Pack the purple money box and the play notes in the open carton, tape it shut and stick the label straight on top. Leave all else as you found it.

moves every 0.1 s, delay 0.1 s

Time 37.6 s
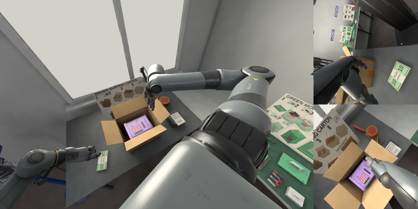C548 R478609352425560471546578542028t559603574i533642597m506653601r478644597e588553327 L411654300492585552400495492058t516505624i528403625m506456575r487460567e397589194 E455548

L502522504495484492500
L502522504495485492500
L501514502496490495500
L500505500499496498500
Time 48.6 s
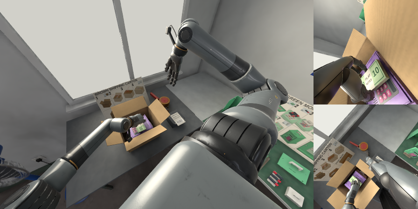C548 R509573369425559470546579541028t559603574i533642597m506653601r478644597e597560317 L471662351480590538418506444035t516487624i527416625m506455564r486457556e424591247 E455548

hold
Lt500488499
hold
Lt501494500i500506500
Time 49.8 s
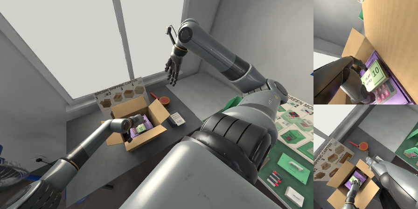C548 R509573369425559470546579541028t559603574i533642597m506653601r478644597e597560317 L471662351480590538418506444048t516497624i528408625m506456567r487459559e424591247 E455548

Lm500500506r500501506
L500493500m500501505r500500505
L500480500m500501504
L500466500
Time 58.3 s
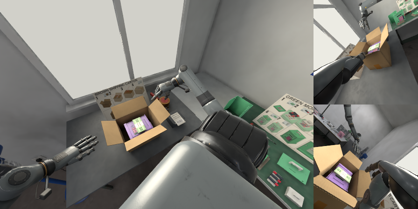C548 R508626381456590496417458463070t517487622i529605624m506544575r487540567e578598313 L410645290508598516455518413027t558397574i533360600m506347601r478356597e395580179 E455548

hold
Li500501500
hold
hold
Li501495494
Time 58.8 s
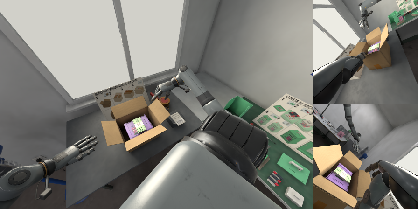C548 R508626381456590496417458464070t517487622i529605624m506544575r487540567e578598313 L411645290508598516455518413025t558397574i533363603m506347601r478356597e395580179 E455548

L500500499
hold
hold
Li500501500
R500504500 L501503500i500497496
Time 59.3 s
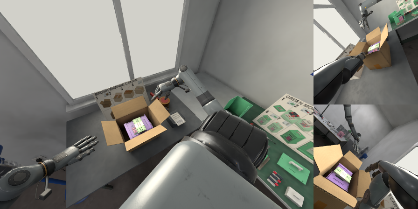C548 R509626381456590496417458464070t517487622i529605624m506544575r487540567e579598313 L411645290508598516455518413027t558397574i533360600m506347601r478356597e395580179 E455548

R498520500 L504517502
R496535500500499500500 L506532503500499500500
R494541500 L507538503
R493536500 L509533504
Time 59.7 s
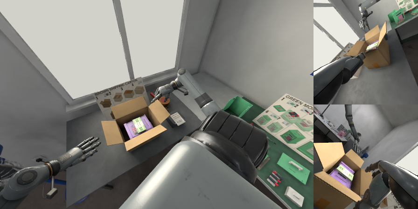C548 R507636381456590495417458463070t517487622i529605624m506544575r487540567e575601313 L412654290508598516456518412027t558397574i533360600m506347601r478356597e397586181 E455548

R489516495 L517515508i500501500
R484495491e502500498 L524496512
R482485489e504499498 L523482513
R483482489 L522477511i501495494
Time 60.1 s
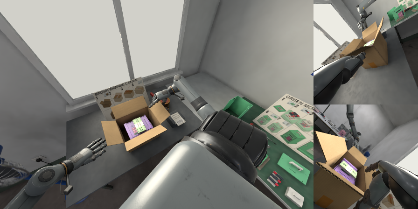C548 R502641378456590495417458463071t517487622i529605624m506544575r487540567e574602312 L420658294508598516456518412025t558397574i533363603m506347601r478356597e397587186 E455548

R482483489500500499500 L522476511
R481484490 L523479513m500499499
R480486489501500498500 L526484515i501495494m500500499
R478489488502501496500 L528488516i501494493
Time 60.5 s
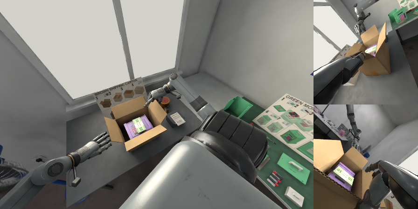C548 R494634374458591495417459463072t517486621i529605624m506544575r487540567e575602311 L430649300507598516456518412026t558397574i533362602m506346601r478356597e394583192 E455548

R477493488504501493500 L530495516i501494492
R475497487505502491500t500502501 L529503516i501495492
R474503486506502490500 L526511514500500500500i501496493
R473509486506502489500t500503501 L522517512i500496494
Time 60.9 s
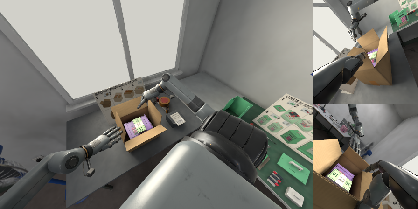C548 R484632369469595502412472462072t517486621i529605624m506544575r487540567e574601313 L442648307508598516456518412027t558397574i533359599m506347601r478356597e395586201 E455548

R474514486506502489500 L518521510i500497493
R475517487506502490500 L515524508
R477520489506502490500 L513526507i500498495
R480522490505502492500t501504501 L510526505i500500498e509511511
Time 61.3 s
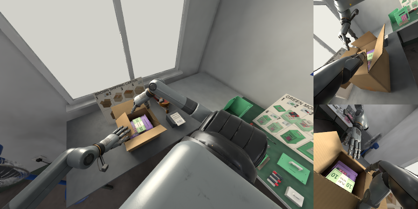C548 R473639364486598511407491463073t517485621i529605624m506544575r487540567e569601316 L450657311508598517457519412029t558397574i534356593m506347600r478356597e400592207 E455548

R485524492502501496500 L505517502i500502503m500500501
R489526494t501506502 L501507500i500502505m500500501
R491526495t501506501 Li500501504m500501502
R493523496t500506501 L501497499i500502503m500503504
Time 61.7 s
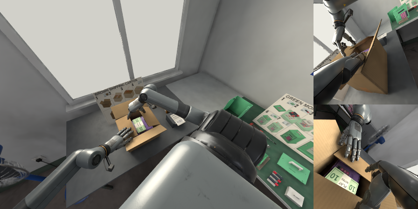C548 R467649361493599514407498464072t517486621i529605624m506544575r487540567e565604316 L452663312508598517457519412030t558397574i533356595m506344598r478356597e401594208 E455548

R496514498 L503480497i500501501e502504491
R499507499t501505501 L505465494499502500500e506510483
Ri500501500 L513464484499504500500e509512478
L521471475500506500500m500500499e510513476
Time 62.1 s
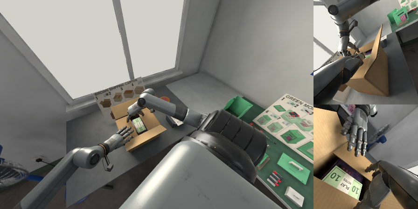C548 R465653359492599514407498464068t517489622i529605624m506544575r487540567e564605315 L454653309508598516454518413028t558397574i533358596m506347602r478356597e403597201 E455548

R500502499 L525477470500506500500e508510477
L527481469499507500500e510510478
L528483468499507500500e514511478
L528488466500506500500e518513475
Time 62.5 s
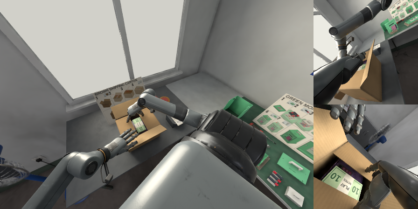C548 R465653359492599514407497464067t517490622i529605624m506544575r487540567e564605315 L466643296510598516446518418028t558397574i533358596m506347601r478356597e408602191 E455548

Ri500502499 L526496464500504500500e524515468
L523507464499502500500e525512466
L517522472
L510535483
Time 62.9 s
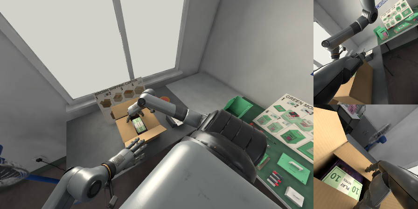C548 R465653360492599514407497464067t517491622i529605624m506544575r487540567e564605315 L476643281510598515442518421028t558397574i533358596m506347601r478356597e417607177 E455548

L503543495
L497540505
L491520515e497503514
Ri500499500 L487499522e491500521
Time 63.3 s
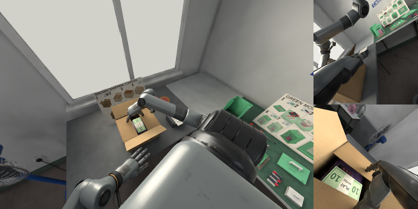C548 R465653359492599514407497464067t517491622i529606623m506544575r487540567e564605315 L477659280510598514442518421028t558397574i533358596m506347601r478356597e419608178 E455548

Ri500498500 L486483524
Rt501502501i499497501 L487476523
Ri499495502 L486474526
Ri499494502 L484476530
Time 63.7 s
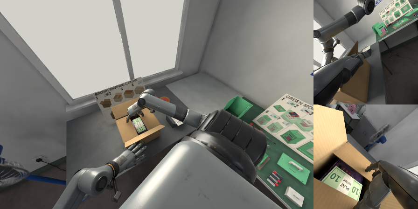C548 R465653359492599514407497464067t517491622i529605623m506544575r487540567e564605315 L471652290510598514442518421028t558397574i533358596m506347601r478356598e416608187 E455548

Ri499493502 L481484535
Rt501501500i499493502 L479493538501500500500
Ri499493502 L479506537r500497496
Ri499493502 L481517534r500497496
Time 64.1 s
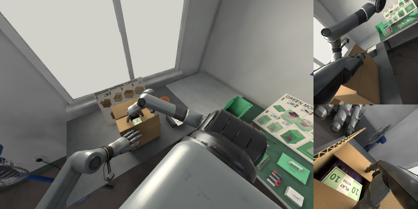C548 R465653359491599514407497464065t517490622i529601625m506544575r487540567e564605315 L464647305510598514441518421028t558397574i533358596m506347601r478357598e414608200 E455548

L485524527
Rt502501500 L488528520
L491531516
R501498502t502502500 L493529513r500499500
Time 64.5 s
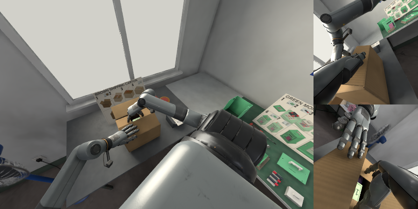C548 R465653359491599514407497464063t517491622i528598626m506544575r487540567e564605315 L458657316510598516441519422028t558397574i533358596m506347601r478353594e418609208 E455548

R501481505t502501500i500497500 L496518507m500501502
R499465509t501501500i500498500 Lm500501502r500501502
R493461517498500498500t499497501i501506499 Lr500502503
R487466526496500497500t498496500i501509498 Lm500504505r500503503
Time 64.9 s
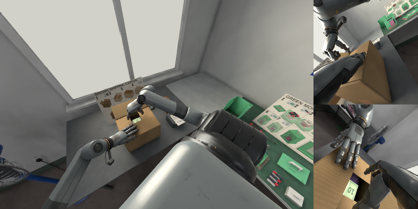C548 R465643362492599514407497464061t519492622i528595626m506544575r487540567e562602320 L456663318511598516441520421030t558397574i533357595m506344598r478353595e419610209 E455548

R481474535495500497500t498496500i501508498 L500503500i500501502r500503503
R478482540494500497500 Lm500505506
R477486541494500498500i500504499 Lm500505506r500501501
R480488537496501498500 Lm500505506
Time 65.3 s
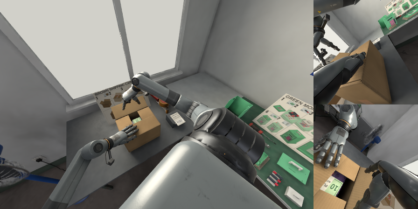C548 R457633377497600505407499464070t517487622i529603624m506544575r487540567e546594332 L456663318511598516441520421029t558397574i533357596m506345599r478356597e419610209 E455548

R488493522 Lm500505506
R497498506500500500500 Li500502502
R501500500
Li500501501
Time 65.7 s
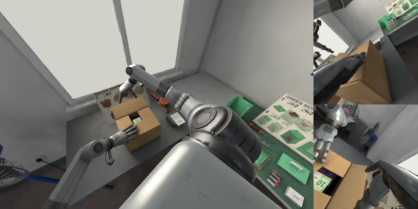C548 R453630384498600502407499464071t517487622i529605624m506544575r487540567e540591335 L457663318511598517441520421029t558397574i533357597m506346600r478356597e419610209 E455548

Li500501500
R499501501
R499502501
R499502501 Li500501501
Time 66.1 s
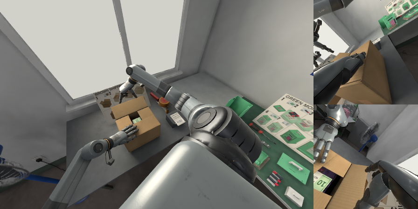C548 R453630384498600503407499465071t517487622i529605624m506544575r487540567e540591335 L456663318511598517442520421028t558397574i533358596m506346600r478356597e419610209 E455548

R499501501 Li500502502m500505506
R499500501
Lm500505505
Li500501502m500504504
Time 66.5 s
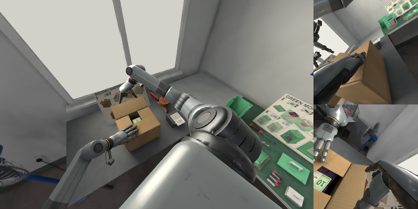C548 R452631385498600503407499465071t517487622i529605624m506544575r487540567e539591335 L456663318511598517442520421028t558397574i533358597m506346601r478356597e419610209 E455548

R494501511
R484502529499500499500 Lm500506506
R481512533 Li500500501m500507507
R484527525 Li500499500
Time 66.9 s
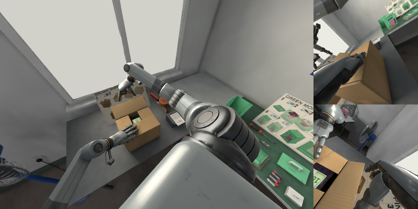C548 R447633394498600501407499464071t517487622i529605624m506544575r487540567e527585338 L456663318511598517442520421028t558397574i533358597m506347600r478356597e419610209 E455548

R492539513
R499543503 Lm500507508
R505530493
R510506483 Li499504504
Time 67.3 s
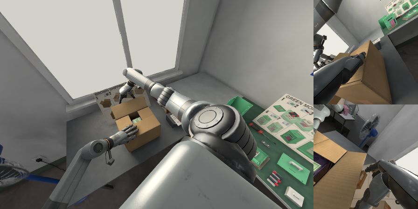C548 R446648395499600502407499464071t517487622i529605624m506544575r487540567e520586336 L457662318511598517441520421028t558397574i533357597m506347601r478356597e419610209 E455548

R513487479 Li500500499
R513479477 Li500503503
R514478475 Li500498497
R516479471500500501500t503499500 Li500498496
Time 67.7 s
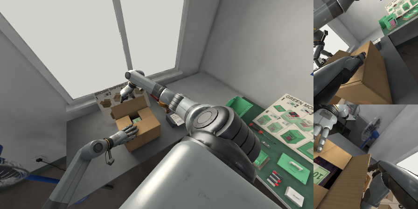C548 R452640386499600503407500464070t515487622i529605624m506544575r487540567e536593334 L456662318511598517442520421027t558397574i533359599m506348602r478356597e419610209 E455548

R518484467502500502500t503499500 Li500498495
R520491464504501502500t503499500 Li500498496m500506506
R520501463505500503500t503500500
R519510464505500503500 Li500499500
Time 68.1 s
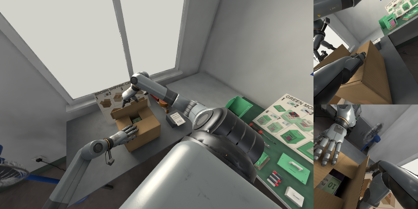C548 R460636371495599509407498464071t516487622i529605624m506544575r487540567e554599326 L456662318511598517442520421028t558397574i533357595m506347601r478356597e419610209 E455548

R517518469504500502500t503500500 Li500501502
R513525475503500502500 Li500501502
R509530481t505499500 Li500501501
R506532487500501500500t506500501
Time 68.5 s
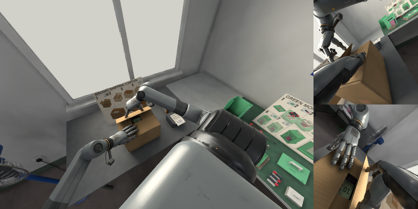C548 R466645360492599515407498464072t515486621i529605624m506544575r487540567e565603317 L456663318511598517442520421028t558397574i533357596m506347601r478356597e419610209 E455548

R503525493
R502513497t505502501
R500505499 Lm500507508
hold
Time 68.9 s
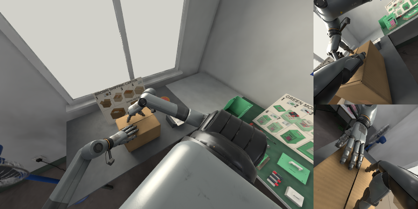C548 R467651358492599515406498465072t519486622i529606624m506544575r487540567e566604314 L456663318511598517442520421028t558397574i533357596m506347601r478356597e419610209 E455548

hold
Rt502502501
Rt501502501 Lm500507507
hold
Rt500502501
Ri500499500 Lm500507507
R498495502 L501494496
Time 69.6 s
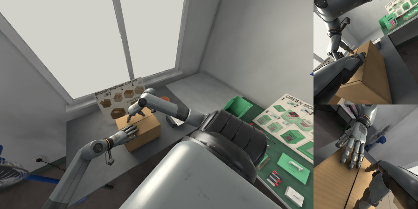C548 R467651358492599515406498465072t518486622i529606624m506544575r487540567e566605314 L456662318511598517442520421028t558397574i533357596m506347601r478356597e419610209 E455548

R496482505t500503501 L503477491m500508508e487492496
R495471508 L505463487
R496466508t499503501 L508457485
R496463507 L509454484m500498499
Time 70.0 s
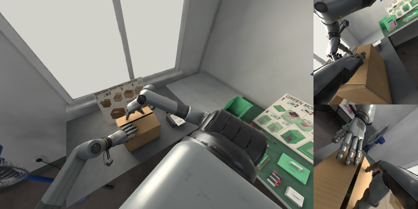C548 R466642360493599515406498465070t518488622i529605624m506544575r487540567e565602318 L458651314510598516442518421025t558397574i533357596m506354608r478356597e414607205 E455548

R497462506499500500500t499500500i500501500 L510452483m500494494
R498461505t499498499 L510452482m500494494
R498461505499500499500 L510452483m500496495
R498469504 L508463486
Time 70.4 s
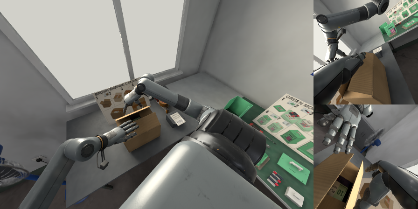C548 R464625363492599514406498465070t517488622i529606623m506544575r487540567e563597324 L462631307510598515442518421027t558397574i533357596m506349603r478356597e409603203 E455548

R498485502 L504482493
hold
hold
hold
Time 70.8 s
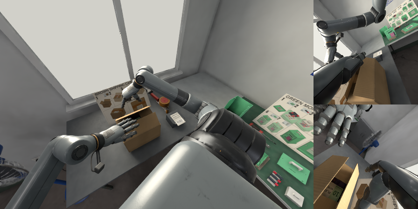C548 R464619364493599513406498465071t517487622i529606624m506544575r487540567e562596326 L464623304510598515441518421028t558397574i533357596m506347601r478356597e408602203 E455548

hold
hold
R501499498
hold
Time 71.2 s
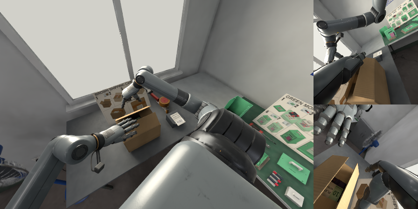C548 R464619363493599513406498465071t517487622i529606624m506544575r487540567e563596326 L464623304510598515441518421028t558397574i533357596m506347601r478356597e408602203 E455548

hold
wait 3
Rm500501509r500499504
R500500500m500512531r500499521
Rm500541546r499523547
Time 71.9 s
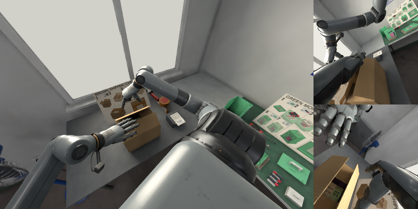C548 R464619363493599513406498465071t517487622i529606624m506544580r487539569e563596326 L464623304510598515441518421028t558397574i533357596m506347601r478356597e408602203 E455548

Rm500555539r496558550
Rm500549520r495561533
Rm500529503r496543509
Rm500513499r498521498
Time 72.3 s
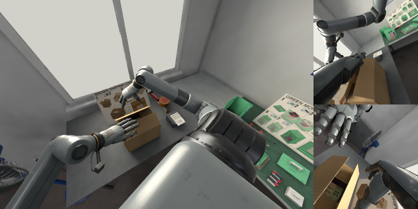C548 R464619363493599513406498465096t517487622i529606624m506598625r483593623e563596326 L464623304510598515441518421028t558397574i533357596m506347601r478356597e408602203 E455548

Rm500506499r499510498
hold
B501500498
B505500489
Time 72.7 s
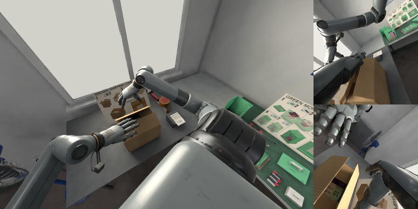C548 R464619363493599513406498465096t517488622i529606624m506607624r482607621e563596326 L464623304510598515441518421028t558397574i533357596m506347601r478356597e408602203 E455548

B511500474
R500501502 B517499457
B522499445
R501502504 L501501504 B526498437
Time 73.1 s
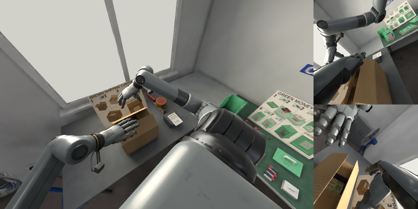C548 R464619364493599514406499465096t517487622i529606624m506607624r482607621e564596326 L464623304510598515441518421028t558397574i533357596m506347601r478356597e406602207 E455548

R502501502 B529498433
B530498430
B529498433
B527498437
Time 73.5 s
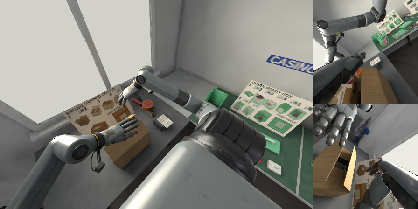C548 R465619363493599513406498465096t517487622i529606624m506607624r482607621e565596325 L464624304510598515441518421028t558397574i533357596m506347601r478356597e406602207 E455548

B523499445
R500499499 B519499456
L500499498 B513499469
B507500484
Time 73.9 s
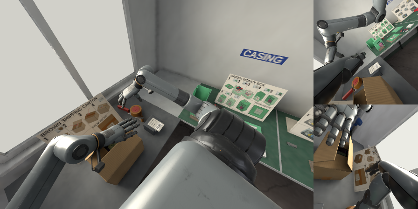C548 R465619363493599513406498465096t517487622i529606624m506607624r482607621e564596325 L464624304510598514441518421028t558397574i533357596m506347601r478356597e407602204 E455548

R499499497 B502500501
L500499497 B503500515
B506500529
R497500500 L497501500 B510500543
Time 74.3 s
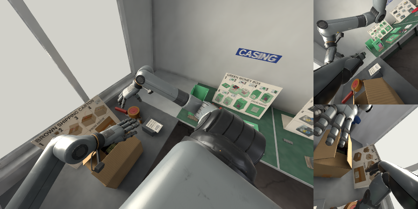C548 R464619363493599513406498465096t517487622i529606624m506607624r482607621e560596327 L463623304510598515441518421028t558397574i533357596m506347601r478356597e407602203 E455548

B513500555
B515501564
R498500499500499500500 B516501571
L500499498 B517501575
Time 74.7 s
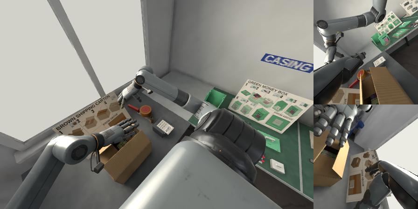C548 R464619363493599513407498465096t517487622i529606624m506607624r482607621e559596327 L463624304510598514441518421028t558397574i533357596m506347601r478356597e408602200 E455548

B517501575
L500500499500499500500 B517501573
B516501568
B514501559
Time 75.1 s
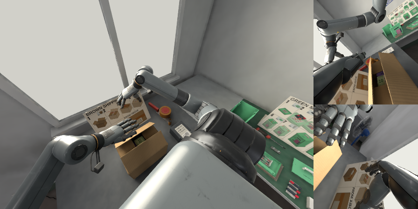C548 R464619363493599513407498464096t517487622i529606624m506607624r482607621e559596328 L463624304510598515442518420028t558397574i533357596m506347601r478356597e408602201 E455548

B511501548
R502499499 L502499499 B508500535
B505500520
R503499500
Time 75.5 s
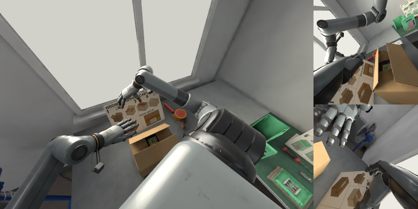C548 R464619363493599513407498464096t517487622i529606624m506607624r482607621e563596326 L464624304510598515442518420028t558397574i533357596m506347601r478356597e408602202 E455548

R503500501500501500500 L503500501500501500500
L502500501
hold
hold
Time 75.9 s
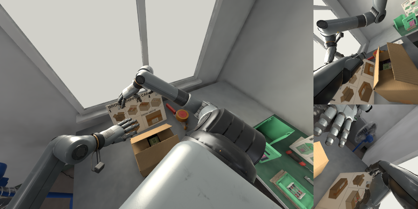C548 R464619363493599513406498465096t517487622i529606624m506607624r482607621e562596326 L464624304510598515441518421028t558397574i533357596m506347601r478356597e407602203 E455548

hold
hold
hold
hold
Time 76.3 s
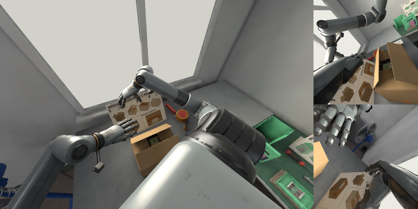C548 R464619363493599513406498465096t517487622i529606624m506607624r482607621e563596326 L464624304510598515441518421028t558397574i533357596m506347601r478356597e408602203 E455548

hold
hold
hold
R508499504500499500500t500511502i499492501m500495500r500496500 L503486498505501494500
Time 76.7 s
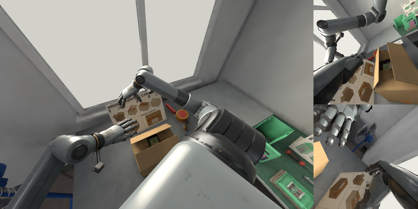C548 R464619363493599513406498465096t517487622i529606624m506607624r482607621e563596326 L464624304510598515441518421028t558397574i533357596m506347601r478356597e408602203 E455548

R516499508t500517502i499487501m500489500r501490500 L505472496509502487500
R519499509499499499500t500517501i499486500m500487500r501488500 L503466495511501485500
R519499509499498499500t500513500i499488500m500488500r501488500 L499466495512500486500
R518498510499498499500t500511500i499488500m500488500r501488500 L494466495513499486500
